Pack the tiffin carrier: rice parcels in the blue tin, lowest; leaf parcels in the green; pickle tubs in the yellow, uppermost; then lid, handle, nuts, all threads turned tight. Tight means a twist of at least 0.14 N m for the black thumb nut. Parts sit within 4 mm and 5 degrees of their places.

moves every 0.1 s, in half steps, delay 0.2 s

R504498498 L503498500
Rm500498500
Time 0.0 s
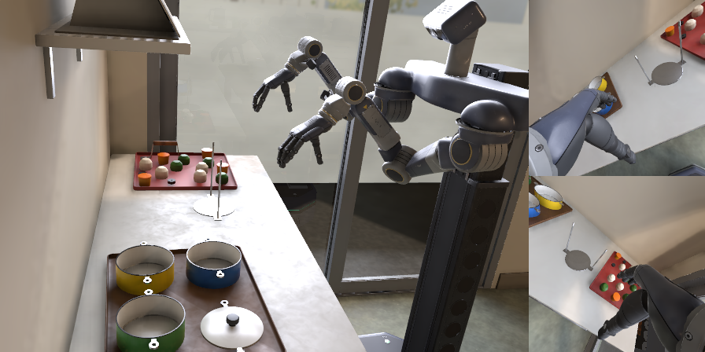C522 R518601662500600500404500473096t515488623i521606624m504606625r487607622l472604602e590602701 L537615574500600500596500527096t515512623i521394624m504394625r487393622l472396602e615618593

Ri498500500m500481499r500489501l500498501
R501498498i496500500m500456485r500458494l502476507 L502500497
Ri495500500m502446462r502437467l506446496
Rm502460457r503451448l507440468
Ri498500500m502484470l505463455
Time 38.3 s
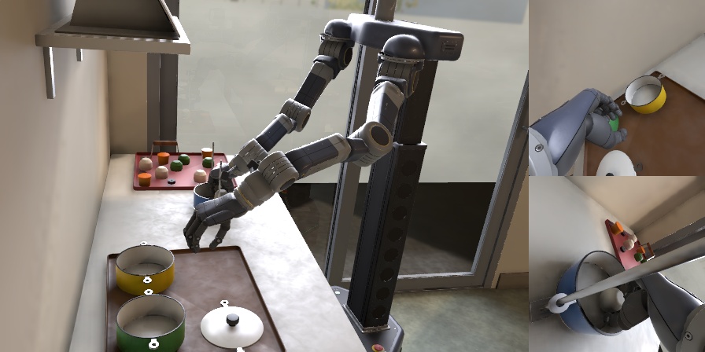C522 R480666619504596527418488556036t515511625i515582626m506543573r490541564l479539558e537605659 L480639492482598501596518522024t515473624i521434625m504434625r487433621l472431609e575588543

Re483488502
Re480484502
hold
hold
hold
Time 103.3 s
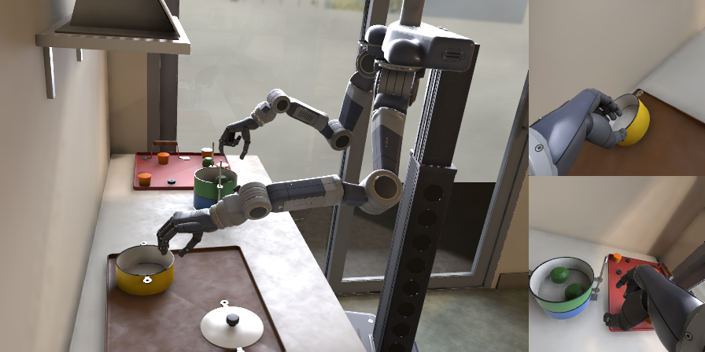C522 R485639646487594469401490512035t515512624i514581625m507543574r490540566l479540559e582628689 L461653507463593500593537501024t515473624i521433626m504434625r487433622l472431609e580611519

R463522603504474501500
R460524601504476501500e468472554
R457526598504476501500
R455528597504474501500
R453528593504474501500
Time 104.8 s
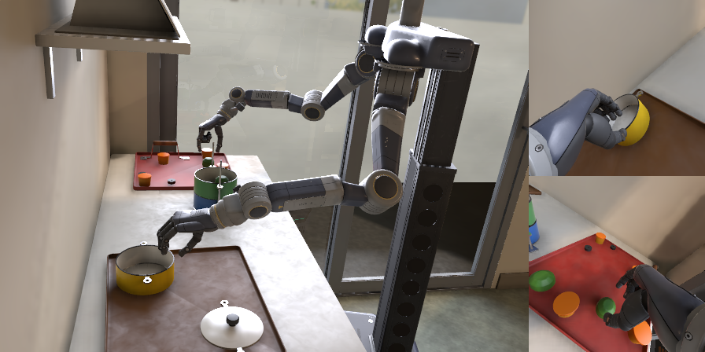C522 R461656701500597474408491463035t515512624i514581625m507543574r490540566l479540559e559607711 L461653508463593500593537501024t515473624i521433626m504434625r487433622l472431609e580611519

R501518498501498498500
R501536498
R503546500
R503548500t500504500i501496500
R503536500t500512500i501488500
R502518501t500512500i500489500
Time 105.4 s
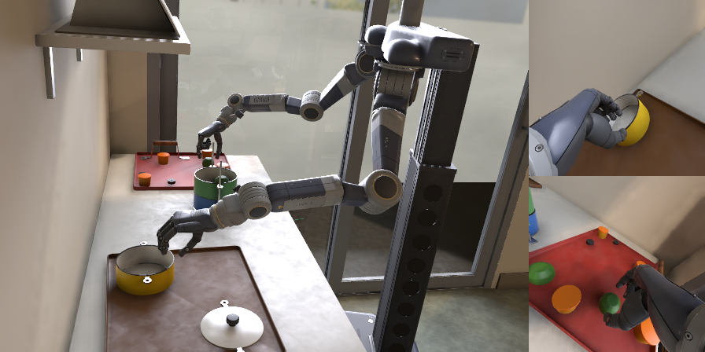C522 R461664700502597475408492462035t515512624i515581625m507543574r490540566l479540559e558607709 L461653508463593500593537501024t515473624i521433626m504434625r487433622l472431609e580611519

R502506501t500503500i500497500
R504504501500500500500t500507499i501494499m500500498r500500498l500500499
Rt501512497i502488497m500500497r500500497l500500497
Rm500500497r500500497
Rt500515497i501485497m500500497r500500497l501500498
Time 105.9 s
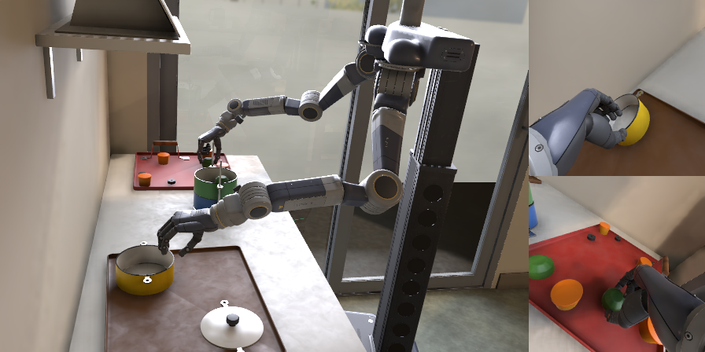C522 R461668700501597475408491462025t515519624i515574626m507543573r490540565l479540558e556607708 L461653507463593500593537501024t515473624i521433626m504434625r487433622l472431609e580611519

Rt500515498m500500497r500500497l501501498
Rm500500497r500500497l500501498
Rm500500497r500500497l500500498
R502498501m500500497r500500497l500500498
R503486500
R505470496m500500497r500501498l500501498
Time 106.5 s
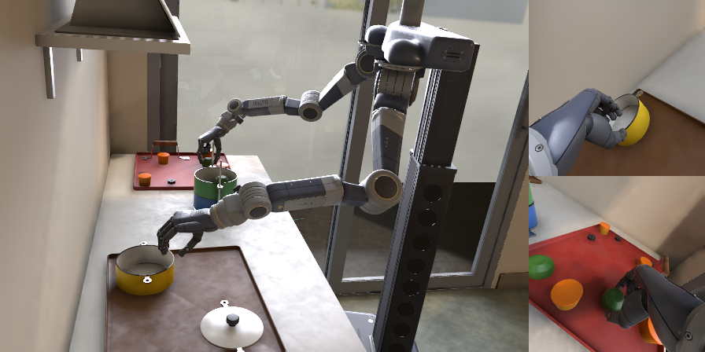C522 R461668700501597475408491462024t515519624i515574625m507543567r490540560l479540554e556607708 L461653507463593500593537501024t515473624i521433626m504434625r487433622l472431609e580611519

R510450487
R516436472e525510514
R526430454m500502499r499501499l500501499e530514510
R533434437498498499500e529520502
R538442425498492499500e521518496
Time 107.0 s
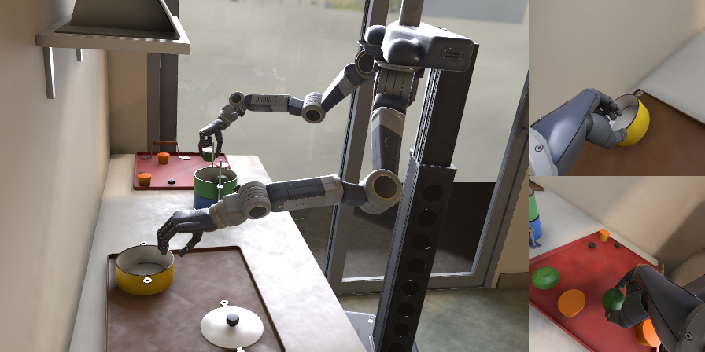C522 R462660698501597475408491462024t515519624i515574625m507543564r490541557l479541552e561609710 L461653508463593500593537501024t515473624i521433626m504434625r487433622l472431609e580611519

R538448418500484500500r500502499e511512493
R538456415500480500500e505508491
R539462414498478499500e499506489
R540468412498480499500e497504488
R539470411498480499500 L502498501
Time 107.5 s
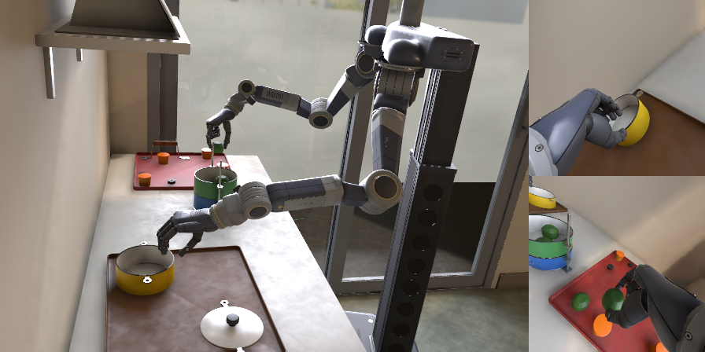C522 R472643677504597475412491453025t515519624i515574625m507545563r490543556l478542551e567614709 L461653507463593500593537501024t515473624i521433626m504434625r487433622l472431609e580611519

R537474407498480499500
R535478406498480499500
R535480406499478502500
R532484406499478502500
R529488404500480500500
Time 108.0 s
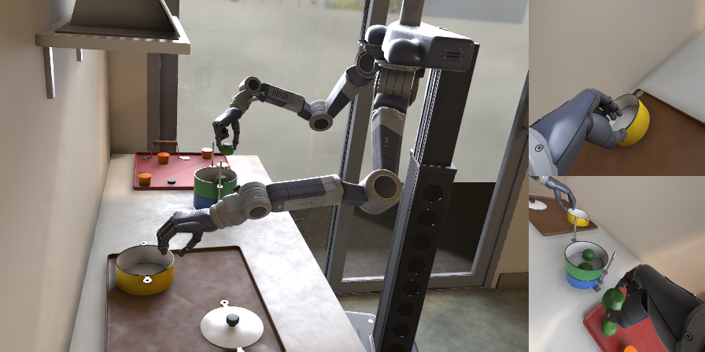C522 R482636651509597476422492437025t515519624i515574625m507545563r490543556l478542551e565615704 L461653507463593500593537501024t515473624i521433626m504434625r487433622l472431609e580611519

R525490403498480499500e464486477
R518496402497480500500e460482474
R509502403499482502500
R496510414500482500500
R484516429500484500500
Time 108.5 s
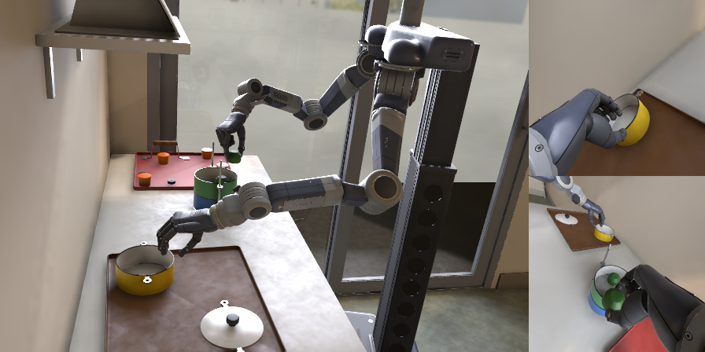C522 R489633624514597478437491423025t515519624i515574625m507545563r490543556l478542551e557613698 L461653507463593500593537501024t515473624i521433626m504434625r487433622l472431609e580611519

R476518456499488502500
R476514479497492500500
R485508493
R496502502499500502500
hold
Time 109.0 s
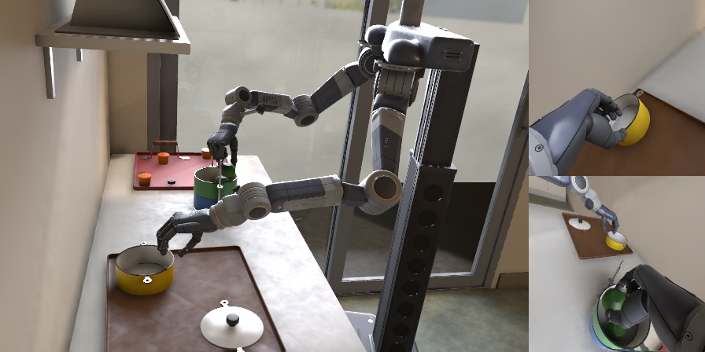C522 R484637607517596480448492415025t515519624i515574625m507545563r490543556l478542551e547607688 L460653507463593500593537501024t515473624i521433626m504434625r487433622l472431609e580611519

R503498502
hold
hold
R503512502
R503526502
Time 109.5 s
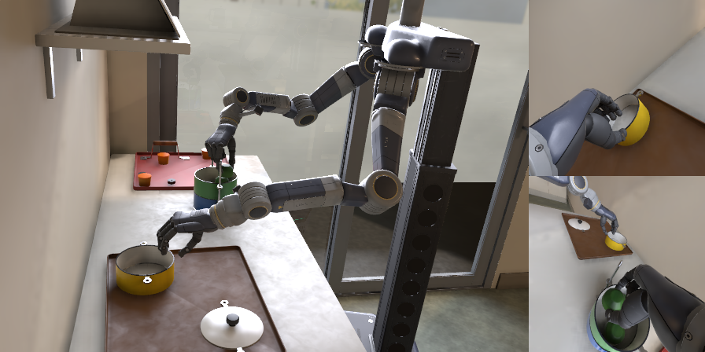C522 R483638607517597480448491415025t515519624i515574625m507545563r490543556l478542551e546607687 L461653507463593500593537501024t515473624i521433626m504434625r487433622l472431609e580611519

R503540502
R500548503
R502546501500500503500
R503536502
R503524502
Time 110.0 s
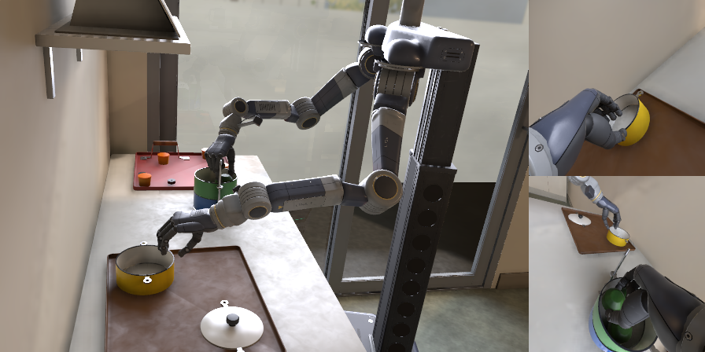C522 R483648607517597480448491415025t515519624i515574625m507545563r490543556l478542551e548609686 L461653507463593500593537501024t515473624i521433626m504434625r487433622l472431609e580611519

R503514502t500511498i502489498
R502506501t500504500i501496500
R502502501t500499500i500501500
Rt500498500i499502500
Rt500497500i499503500
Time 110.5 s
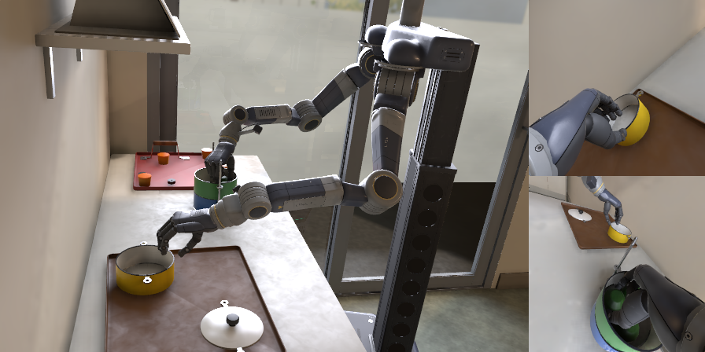C522 R483653607516597480448491415027t515518625i515574625m507545563r490543556l478542551e550611685 L461653507463593500593537501024t515473624i521433626m504434625r487433622l472431609e580611519

Rt500496500i500504500
Rt500495500i500505500m500499505r500498504l500498504
Rm500498507r500499504l500499503
Rm500498507r500498507l501498505
Rm500500506l500500503
Rm500500504r500500503l500500503
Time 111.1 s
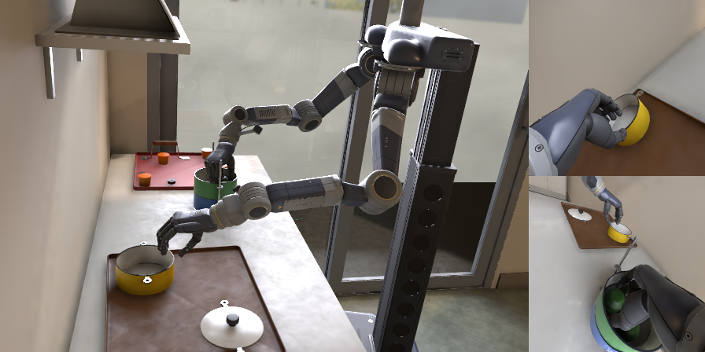C522 R483653607516597480448491415035t515512625i514581625m507543568r490542559l478541554e550611685 L461653507463593500593537501024t515473624i521433626m504434625r487433622l472431609e580611519

R502496501m500500503r500500502l500500502
R502482501r500500502
R503462502l500500501e488488509
R503440502r500500502l500500501e483482512
R508426506e485482513
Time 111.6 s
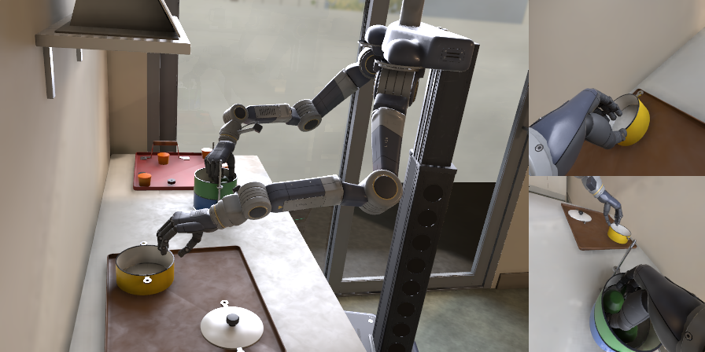C522 R483651607516597480448491415036t515511624i514581625m507543574r490541565l478540558e550611685 L461653507463593500593537501024t515473624i521433626m504434625r487433622l472431609e580611519

R532432527505502506500
R554452554513502513500l501499501
R546472581515500517500
R521490597515500517500
R499506603515500514500
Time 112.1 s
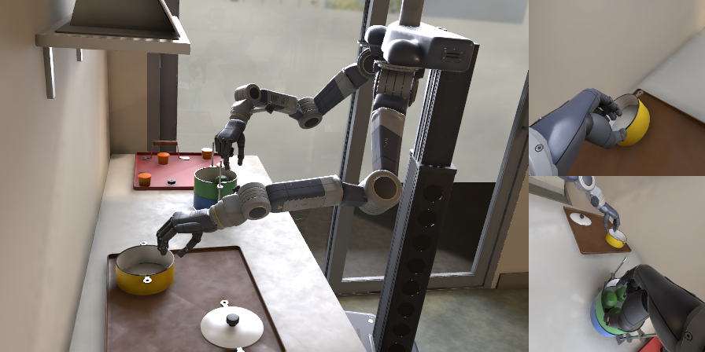C522 R490635615509599486447492415036t515511624i514581625m507543574r490541566l479539559e552610693 L461653507463593500593537501024t515473624i521433626m504434625r487433622l472431609e580611519

R484516602515500514500e531504539
R475524597515500517500
R472530595515500517500
R470538591515502517500
R468546584515502517500
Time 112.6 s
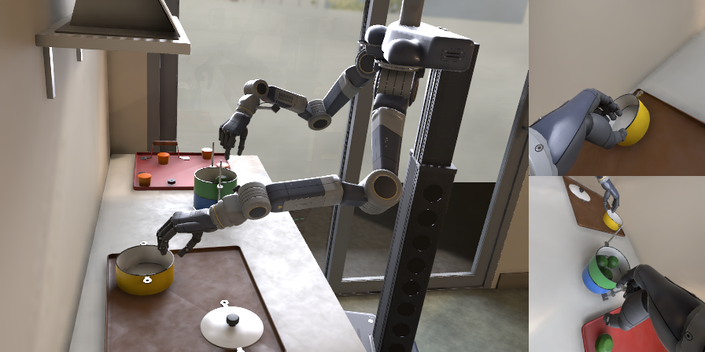C522 R487638643493600499448496415036t515511624i514581625m507543574r490540567l479539560e563614704 L461653507463593500593537501024t515473624i521433626m504434625r487433622l472431609e580611519

R472552569515500514500
R478556554513500513500
R487550533509502512500
R495538516507502508500e514508498
R501520506505500504500e506502502
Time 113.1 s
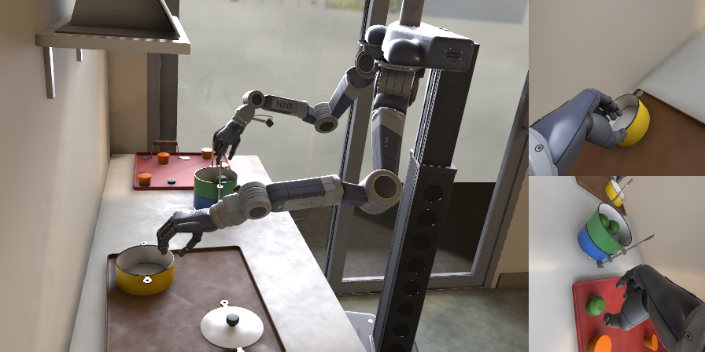C522 R478652662480597512447499415036t515511624i514581625m507543574r490540567l479539560e570617706 L461653508463593500593537501024t515473624i521433626m504434625r487433622l472431609e580611519

hold
hold
R502498501
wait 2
R502516501499500502500
R502536501
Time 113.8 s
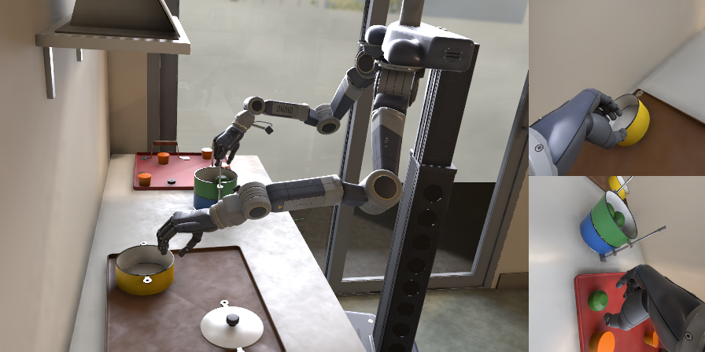C522 R478656663477596514447500415036t515511624i514581625m507543574r490540567l479539560e572618706 L461653507463593500593537501024t515473624i521433626m504434625r487433622l472431609e580611519

R503546500
R503546500t500504500i500496500
R502536501t500512500i500488500
R503522502
Rt500502500i501497500r500500499
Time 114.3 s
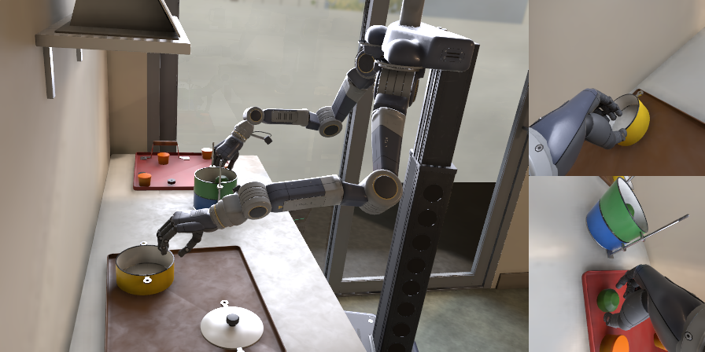C522 R478666663477596514447500415032t515513625i514579625m507543574r490540567l479539560e574620704 L461653507463593500593537501024t515473624i521433626m504434625r487433622l472431609e580611519

R503502502t501505499i501494499m500500499r500500498l500500499
Rt502511498i502488498m500500497r500500497l500500497
R502502501t502513497i502487497r500500497l501500497
Rt502515497i502484497m500500497r500500497
Rm500500497r500500497l501501498
Rm500500497r500500497l500500498
Ri502485497m500500497r500500497l500500498
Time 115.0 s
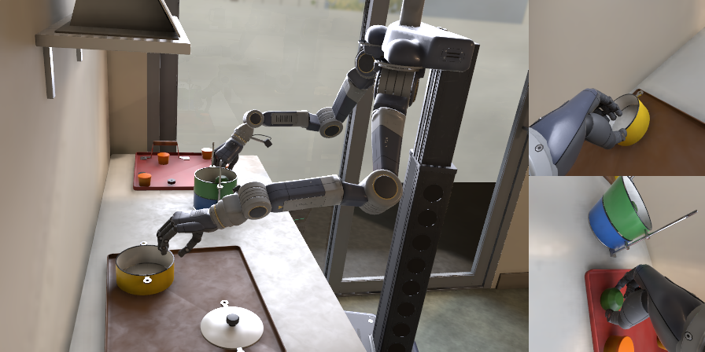C522 R478668663477596514447499415024t515519624i515573625m507543571r490540563l479539557e574620703 L461653507463593500593537501024t515473624i521433626m504434625r487433622l472431609e580611519

R503498502m500500497r500500497l500500498
R504486501
R504472498m500500497r500501498l500501498
R510452490
R520438480
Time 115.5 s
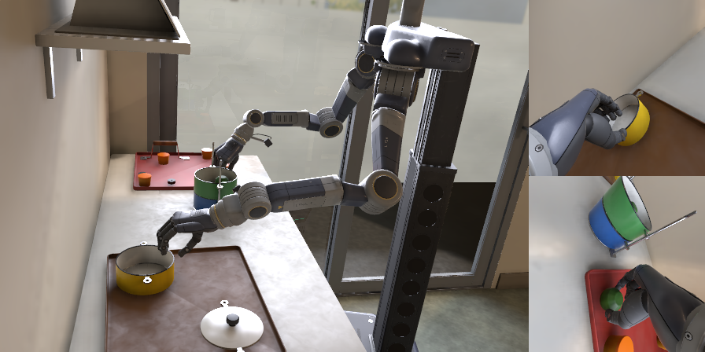C522 R478667663477596514447500415024t515519624i515573625m507543566r490540559l479540553e574621703 L461653507463593500593537501024t515473624i521433626m504434625r487433622l472431609e580611519

R531432463m500501499r499501499l500501499e499496504
R536430450e496496502
R538432441e488498496
R537438433m500501499r500501499e479496491
R530444425e466490489
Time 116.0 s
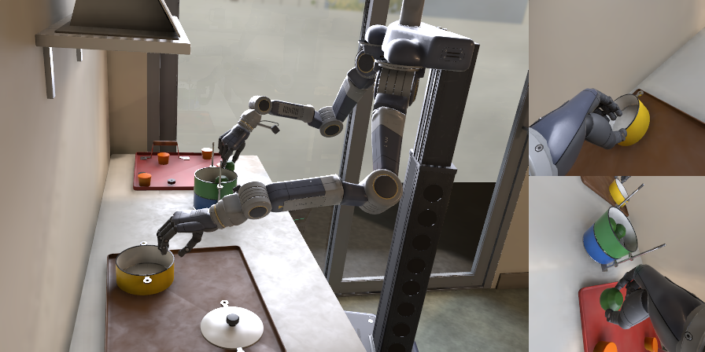C522 R484651655476596514447499415025t515519624i515573625m507544563r490542557l478541551e574620704 L461653507463593500593537501024t515473624i521433626m504434625r487433622l472431609e580611519

R521450420
R502458416
R482468415
R458484424
R438498437
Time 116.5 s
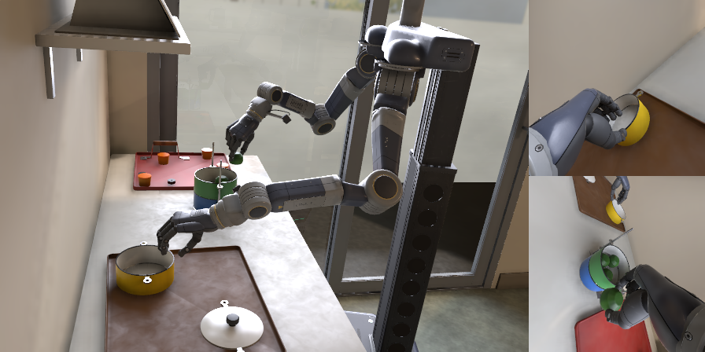C522 R489636634477596514447500415025t515519624i515573625m507545562r490542556l478541551e564617700 L461653507463593500593537501024t515473624i521433626m504434625r487433622l472431609e580611519

R433508453
R435512470
R447510484
R463508492
R483504499
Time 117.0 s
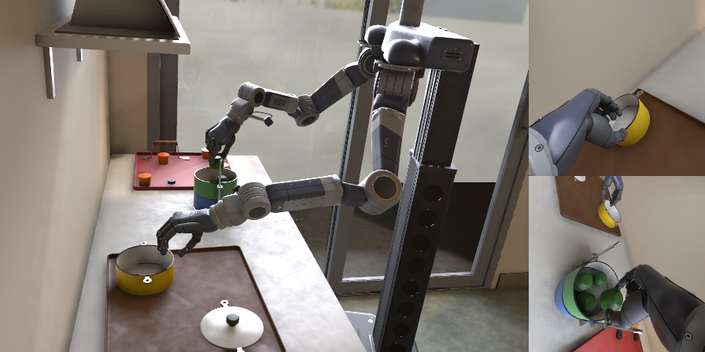C522 R473636617478596514447501415025t515519624i515573625m507545562r490542556l478541551e547607689 L460653507463593500593537501024t515473624i521433626m504434625r487433622l472431609e580611519

R496500505500500503500
R502500504
hold
hold
hold
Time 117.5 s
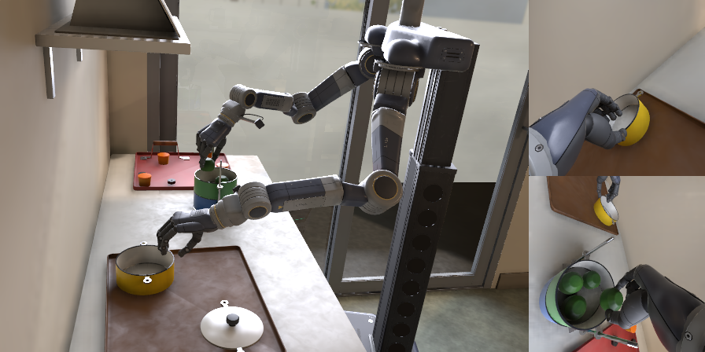C522 R468638616476596515447500415025t515519624i515573625m507545562r490542556l478541551e544605687 L461653507463593500593537501024t515473624i521433626m504434625r487433622l472431609e580611519

R502512501 L503514502
R500526500 L504530501499498502500
R502542501e506506499 L503538502
R502548501 L502538501t500496500i500506499m500504500r500505500l500504500
R503546502 L502530501i500507499m500505500l500505500
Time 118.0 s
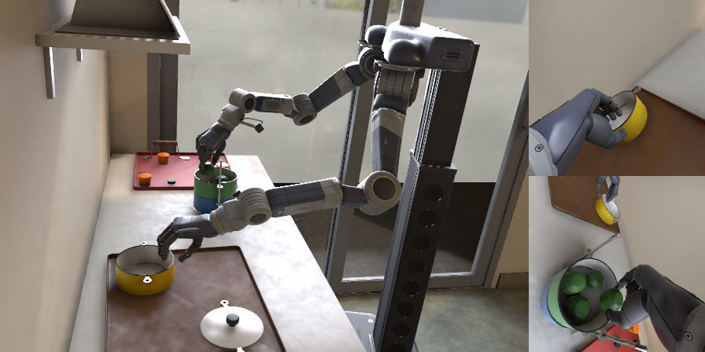C522 R468642616476596514447500415025t515519624i515573625m507545562r490542556l478541551e545606686 L461658507462593499593538501024t515473624i521433626m504434625r487433622l472431609e580612521

R503536502 L503516502t500496500i500506500m500505500r500505500l500505500
R503524502 L503504502t500496500i500504500m500505500r500505500l500501500
R503514502t501512499i501489498 Lt500496500i500504500m500505500r500505500
R502508501t500504500i500496500 Lt500496500i500505500m500505500r500506500l500499500
Rt500499500i500501500 Lt500496500i500505500m500505500r500506500
